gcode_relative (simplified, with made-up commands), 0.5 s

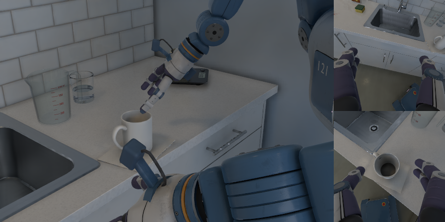R 524 -233 149, 66 -9 -75, -11 -99 1, 106, tips 0 -62 145, 12 61 147, -12 61 147. L 594 291 208, 64 -56 -52, -59 -80 12, 126, tips 0 75 145, 12 -74 147, -12 -74 147. Camera 548 678 527, -7 -91 -42, -100 9 -1

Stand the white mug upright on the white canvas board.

T1 G91 G1 X6.3 Y-28.3 Z20.5 A0.3 B0.8 C-11.0 S106.6
